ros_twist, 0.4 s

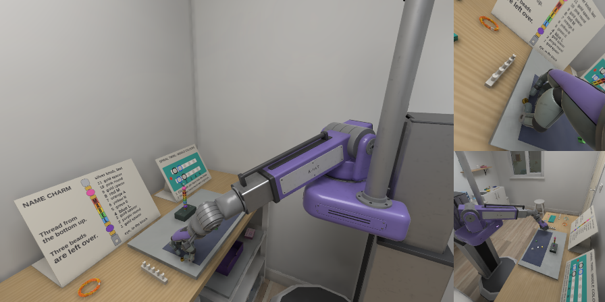R 470 438 827, 0 0 -100, 100 -6 0, 5, tips 17 30 104, 18 65 105, 7 36 86, -9 31 78, -18 32 70. Camera 37 866 1398, 49 -82 -30, -86 -51 0

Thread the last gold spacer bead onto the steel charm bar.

twist: {linear: {x: 0.000, y: 0.003, z: -0.025}, angular: {x: 0.01, y: -0.01, z: 0.00}}
gripper: {position: 0.006}
thumb: {thumb_x: 0.000, thumb_y: 0.000, thumb_z: 0.000}
index: {index_x: 0.000, index_y: 0.000, index_z: 0.000}
middle: {middle_x: 0.000, middle_y: 0.000, middle_z: 0.000}
ring: {ring_x: 0.000, ring_y: 0.000, ring_z: 0.000}
little: {little_x: 0.000, little_y: 0.000, little_z: 0.000}
